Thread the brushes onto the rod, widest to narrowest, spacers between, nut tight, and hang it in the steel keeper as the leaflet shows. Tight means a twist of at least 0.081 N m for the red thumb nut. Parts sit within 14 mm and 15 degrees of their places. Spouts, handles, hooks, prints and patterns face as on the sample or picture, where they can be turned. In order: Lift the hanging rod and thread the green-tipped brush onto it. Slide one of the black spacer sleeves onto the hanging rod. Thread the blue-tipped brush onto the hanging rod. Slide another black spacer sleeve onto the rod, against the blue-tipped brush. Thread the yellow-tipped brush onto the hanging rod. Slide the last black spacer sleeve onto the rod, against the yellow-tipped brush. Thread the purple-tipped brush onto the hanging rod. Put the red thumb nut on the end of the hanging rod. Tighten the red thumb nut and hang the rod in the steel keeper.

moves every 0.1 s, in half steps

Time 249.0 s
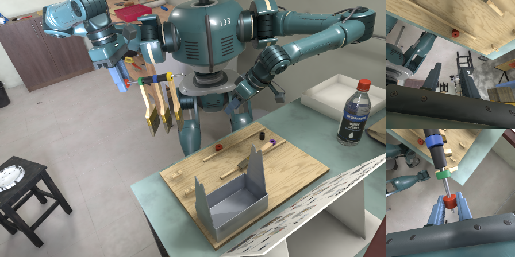C538 R441585411513599496483499401023e385548466 L516625429450583523439485422038e610574450

L550544518484514473500e510486511
L550544518482514472500
L552546519482514472503
L552544519482514472500
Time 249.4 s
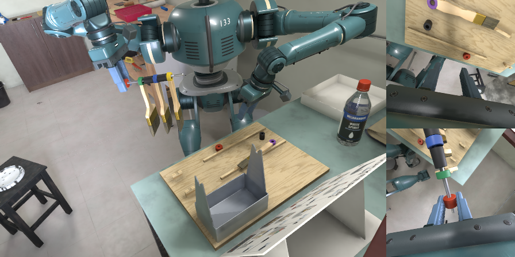C538 R441585411513599496483499401023e385548466 L527635433471594516428489431041e612572452

L552544519482516472500
L550546518482516472500
L550548518484514473500
L547556516486512474500e499500497
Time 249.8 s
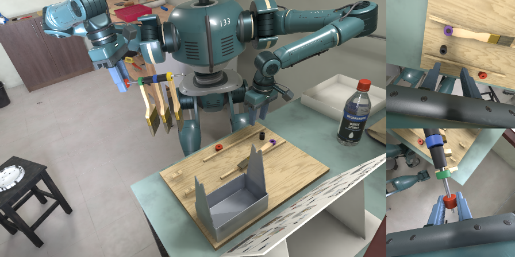C538 R441585411513599496483499401023e385548466 L539645437492600505420497441041e613571453

L537560512487510480500
L522548507491508487500
L507532504
L502516501
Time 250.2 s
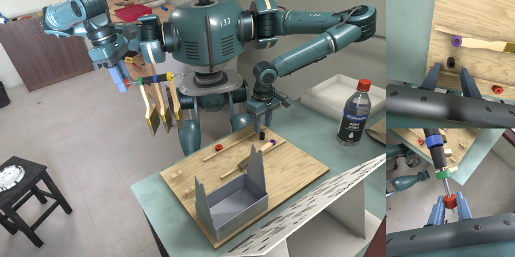C538 R441585411513599496483499401023e385548466 L543654439500600501417500445041e612574452

hold
L500500500
L500500500
L500502500
L500508500498500499500
L499516497
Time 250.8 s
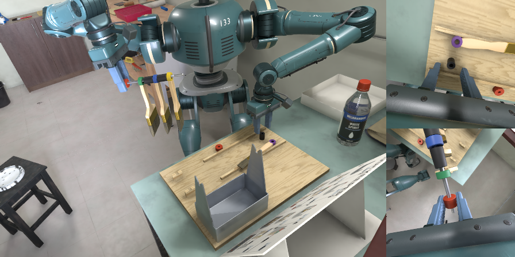C538 R441585411513599496483499401023e385548466 L543655439500600500417500444041e612575452

L499524497
L501530498
L500526500
L500518500
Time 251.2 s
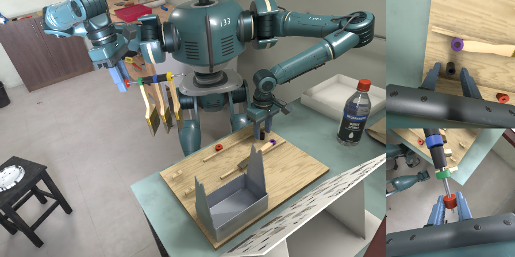C538 R441585411513599496483499401023e385548466 L543661438501600500417500444041e611578450

L500510500
hold
L500500500
L500500500498500499460
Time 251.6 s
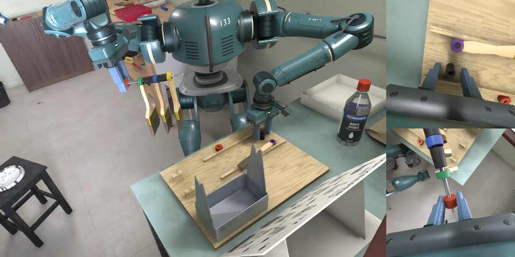C538 R441585411513599496483499401023e385548466 L543662438501600500417500444041e611578450

hold
hold
hold
hold
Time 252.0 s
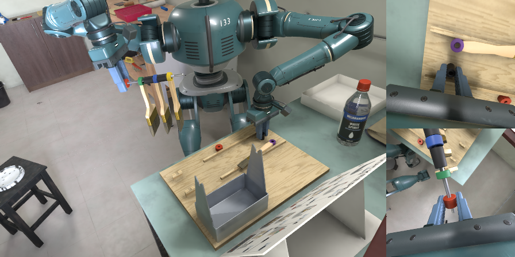C538 R441585411513599496483499401023e385548466 L543662438501600499417500444018e610578450

hold
L500498500
L500486500
L497472498501500503500
L486454489500504512500e510476514
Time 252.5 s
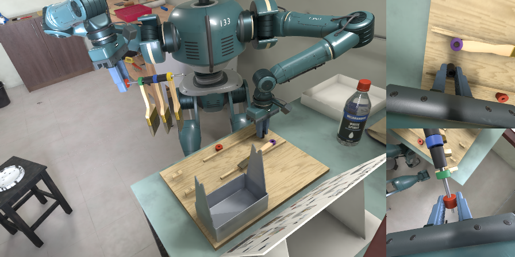C538 R441585411513599496483499401023e385548466 L542659438500600499417500444017e611577451

L474438481497508519500e516472520
L465432473494510527500e520482525
L459436467496512533500e524492525
L459438464495512534500e519496522
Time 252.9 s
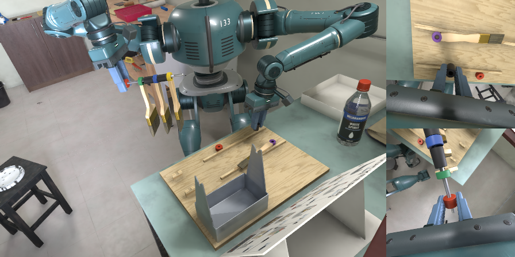C538 R441585411513599496483499401023e385548466 L535645432481598497415482451017e615573456

L459438464495512534500
L458436466495512534500
L458436466495512534500
L459436464495514534500
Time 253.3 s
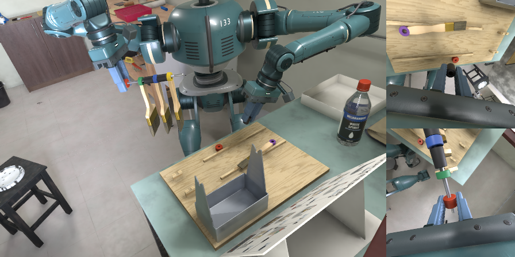C538 R441585411513599496483499401023e385548466 L526631424456590496419458460017e618573458

L459434464495514534500
L459434467495512534500
L458434469493512533500e495510492
L457434470495512534500e490512486
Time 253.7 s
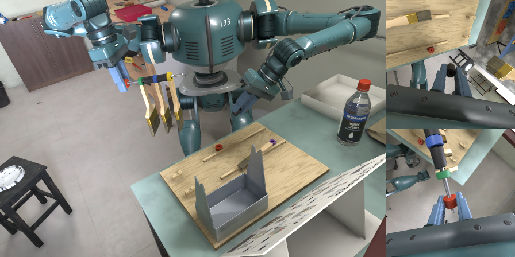C538 R441585411513599496483499401023e385548466 L517617417434575498429436470017e617576457

L457434470495512534500e490514486
L460434470493512536500
L459432471495512534500
L459430471495512534500
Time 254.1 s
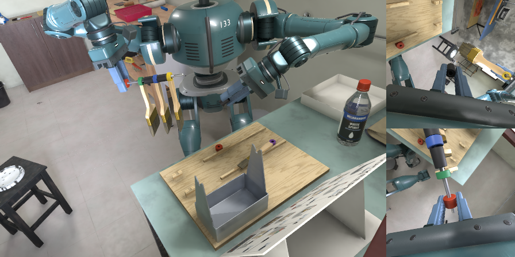C538 R441585411513599496483499401023e385549466 L508602410416555503446419479017e613580453

L458432473493514533500
L458432476493512533500
L458432476495512534500
L458432476495512534500e455522466
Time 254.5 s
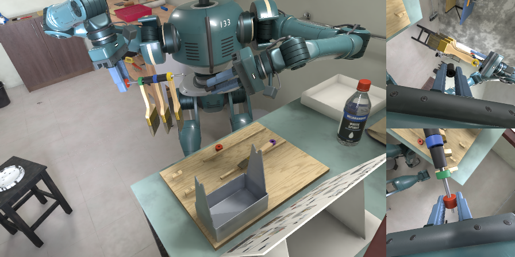C538 R441585411513599496483499401023e385549466 L498587404406532509467406488017e606586446

L461436480496512533500
L469452485497508524500
L480468490496506517500
L492484495
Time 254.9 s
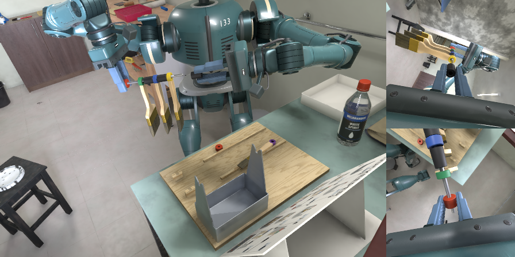C538 R441585411513599496483499401023e385548466 L492576401402514516484402493017e597590441

L498494499501500503500
hold
hold
L491504506
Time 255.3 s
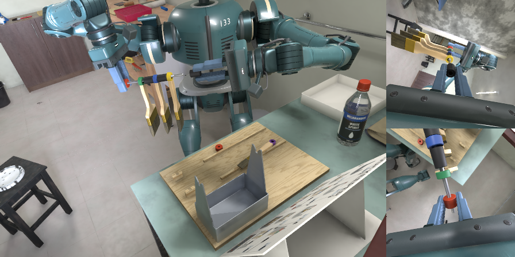C538 R441585411513599496483499401023e385548466 L491575400402513516486401492017e597590441

L482504510
L479504510
L479504508
L480504506
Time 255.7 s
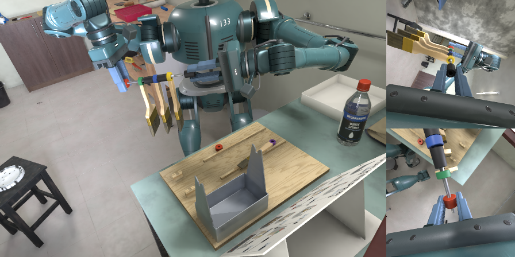C538 R441585411513599496483499401023e385548466 L487576402402513516486401492017e595591440

L478502505499500502500
L470504507
L462504507
L459504505
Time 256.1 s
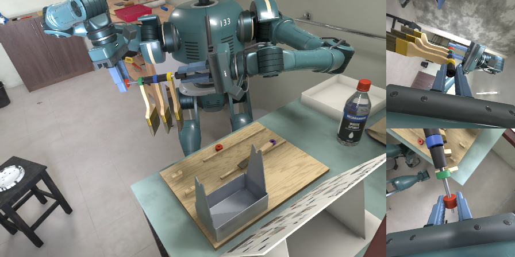C538 R441585411513599496483499401023e385548466 L480577404402512516486401493017e592591438

L461504506
L465504506e482490491
L475504505e484492492
L486502503
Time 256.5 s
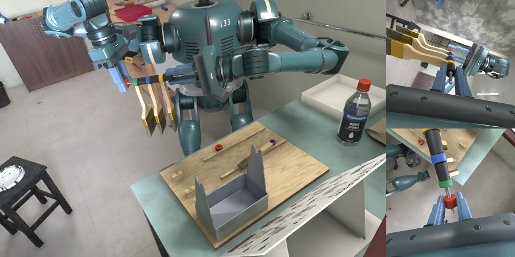C538 R441585411513599496483499401023e385548466 L473577405402512516486401493017e587590436

hold
hold
hold
hold
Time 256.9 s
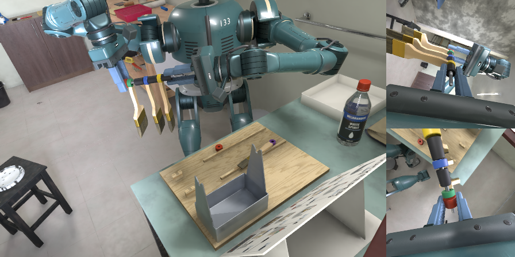C538 R441585411513599496483499401023e385548466 L472578405402512516486401493017e587590436

hold
hold
hold
hold
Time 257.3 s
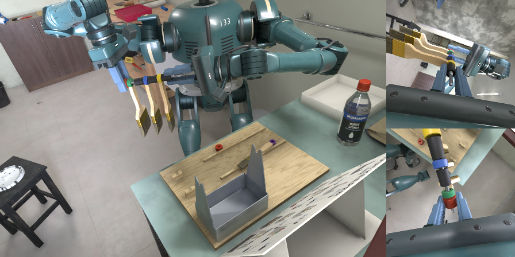C538 R441585411513599496483499401023e385548466 L472578405402512516486401493017e587590436

hold
hold
hold
hold
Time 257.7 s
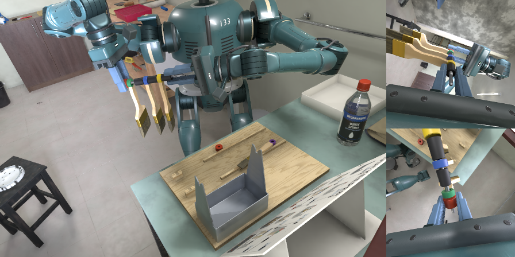C538 R441585411513599496483499401023e385548466 L472578405402512516486401493017e587590436

hold
hold
hold
hold
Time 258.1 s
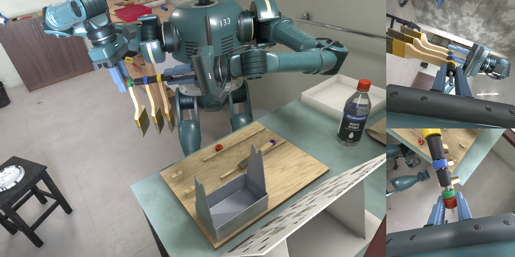C538 R441585411513599496483499401023e385548466 L472578405402512516486401493017e587590436

hold
L500500500500500500516
hold
hold
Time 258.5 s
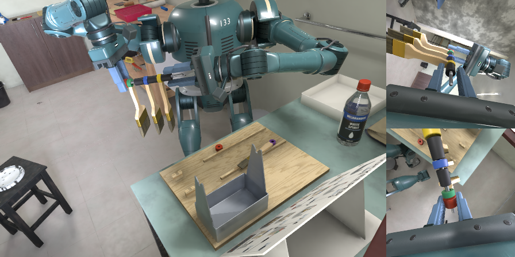C538 R441585411513599496483499401023e385548466 L472578405402512516486401493032e587590436

hold
hold
L511498498
L527496496
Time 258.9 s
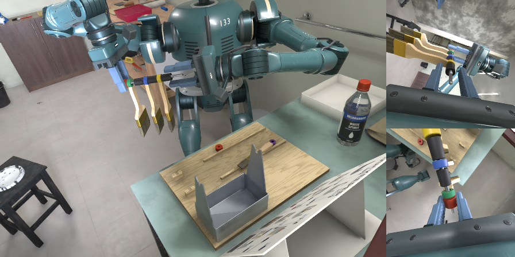C538 R441585411513599496483499401023e385548466 L474577404402512516486401493033e587590436

L549494494
L569496492499502497500
L574512495492504490500
L568534505484506485503
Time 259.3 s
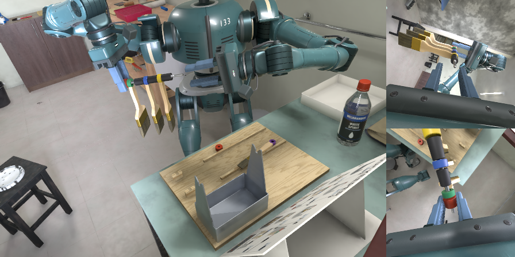C538 R441585411513599496483499401023e385548466 L489579404403518517482402497033e595591440

L556552512478506479500e543490525
L547560516476508475500e535482520
L543560518474508474500
L543562518474508474500
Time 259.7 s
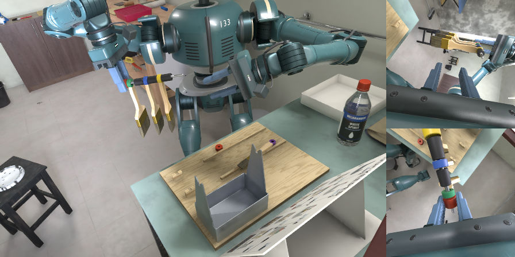C538 R441585411513599496483499401023e385549466 L499592407409538517464408517036e604588445

L543562518474508474500
L544562516474508474500
L544562516474508474500
L546562517474508474500
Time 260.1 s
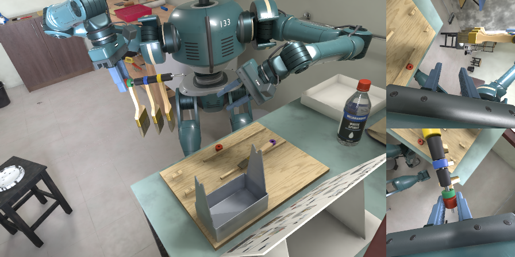C538 R441585411513599496483499401023e385549466 L509606411420558512449422537036e610587450

L547562516474510474500
L545558515474508474500e526490526
L545560515474508474500e524486525
L545560515474508474503
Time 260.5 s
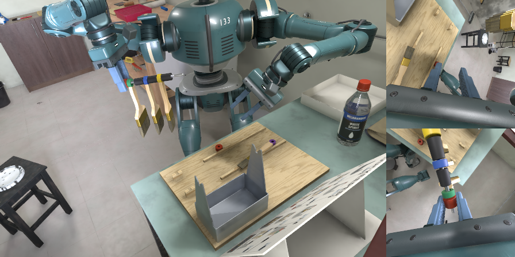C538 R441585411513599496483499401023e385548466 L520619414433575504439443554036e616585455

L546560513474508474500
L546556513472508473500
L547558516474508474500
L545558515474508474500
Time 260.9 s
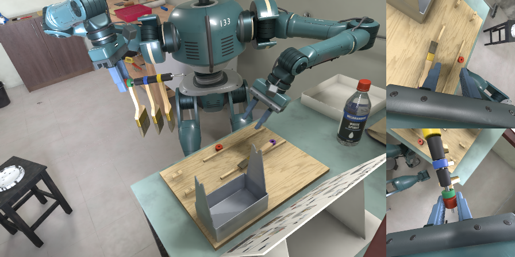C538 R441585411513599496483499401023e385548466 L530632417449586490433468567039e621586461

L546558513474508474500
L546560513474508474500
L542566513477506476500
L537572509480506480500
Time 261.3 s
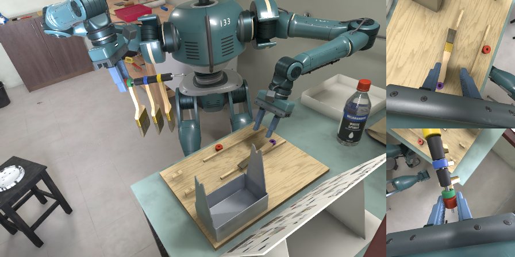C538 R441585411513599496483499401023e385548466 L539646420465591476434494575039e624588467

L525560506487504487500
L512542503494502494500
L504522500
hold
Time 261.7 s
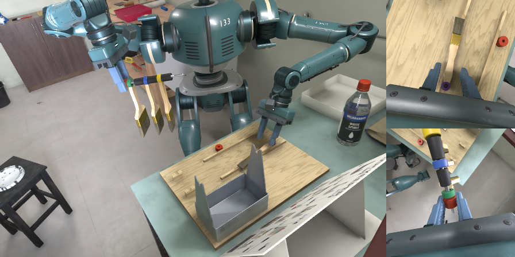C538 R441585411513599496483499401023e385548466 L542654421468591473435500576039e625591469

hold
L498506499
L498516499498500499500
L498524499e498506496
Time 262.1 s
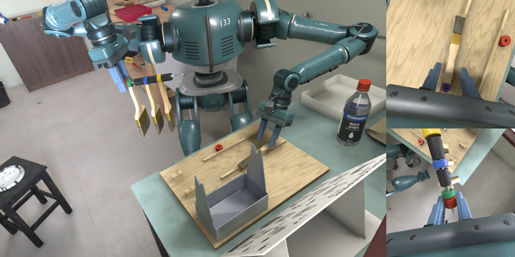C538 R441585411513599496483499401023e385548466 L542656421469591472435501576039e625592468

L500528500e496504495
L500526500
L500518500
L500510500
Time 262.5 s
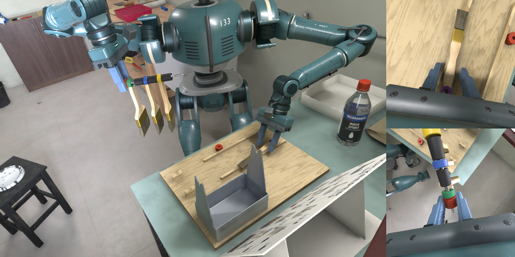C538 R441585411513599496483499401023e385548466 L542661421469591472435501576039e624594468

hold
hold
L500498500500500500461
hold
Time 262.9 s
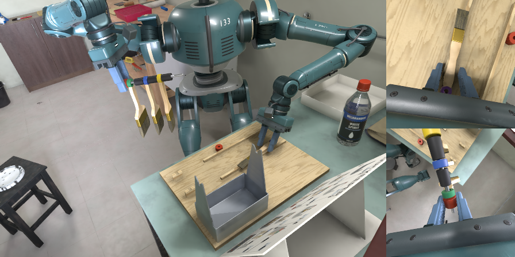C538 R441585411513599496483499401023e385548466 L542661421469591472435501576029e624594468

hold
L500500500
hold
hold
L500498500
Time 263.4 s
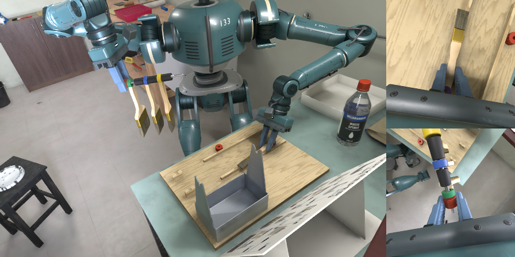C538 R441585411513599496483499401023e385548466 L542661421469591472435501576019e624594468

L500488500500498500500
L497472501502496501500
L490456501510490504500
L483448501518482505500
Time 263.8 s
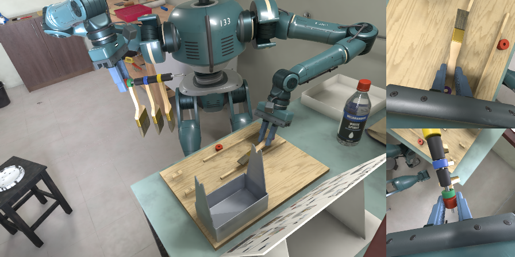C538 R441585411513599496483499401023e385548466 L540654421469592475430496572019e624592467

L478452500523476505500
L477460499523474508500
L477464499525474509500
L475464498526474507500
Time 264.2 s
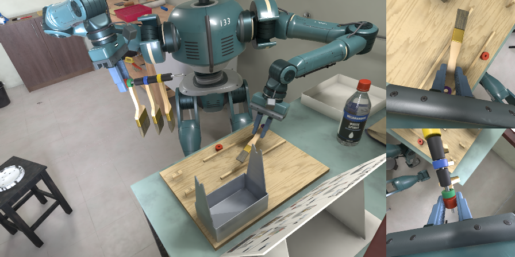C538 R441585411513599496483499401023e385548466 L535645421468594486418480554019e621589461

L475464498526472507500
L475462498525472506500
L477462499523474508500
L475464498523474508500
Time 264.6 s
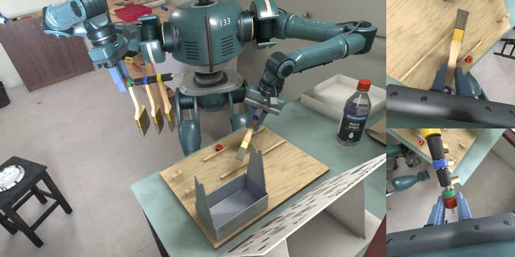C538 R441585411513599496483499401023e385548466 L530637420464593497411467531019e616586456

L475464498526474507500
L473464497525474509500e484482480
L475464494523474508500e485484483
L475464494525474506500
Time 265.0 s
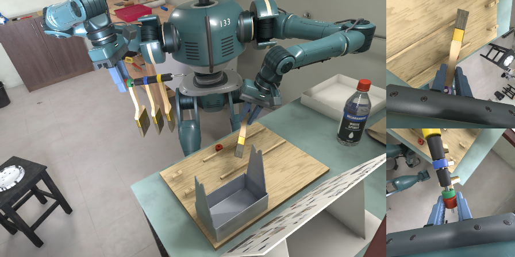C538 R441585411513599496483499401023e385548466 L524628419459591507409458505019e612583452

L474464493526474507500
L474464493523474508500
L475464491523472508500
L475464491526472507500
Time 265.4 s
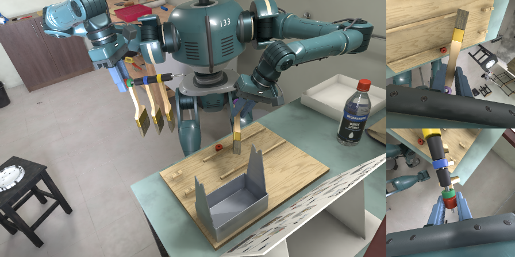C538 R441585411513599496483499401023e385548466 L518621417451586514414455478019e609582448

L473464490526474507500
L473466487523474508500
L473464487523474508500
L474464488523474508500
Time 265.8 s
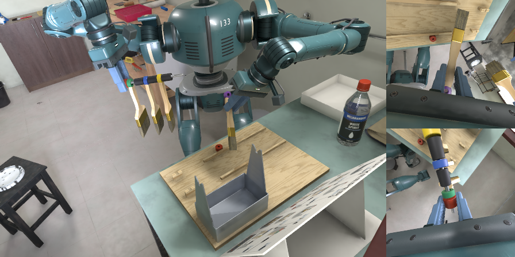C538 R441585411513599496483499401023e385548466 L512613415443580520423457453019e605581445

L473464487523474508500
L474464486526472507500
L474466486526472507500
L474466486523474508500e487488491
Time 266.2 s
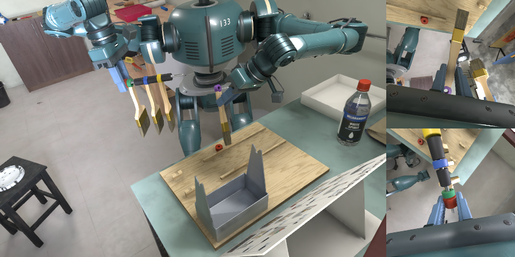C538 R441585411513599496483499401023e385548466 L506605412435572522438465430019e602579443

L474464486523474508500e487486491
L473464483525474506500e487486494
L473466483525474509500
L473464483525472509500
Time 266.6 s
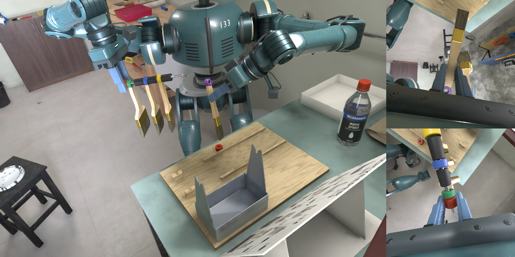C538 R441585411513599497483499401023e385549466 L500597408426564521455476414019e599577442

L473462483523472508500
L473466483525474506500
L474466481526474507500
L476468482523474508500
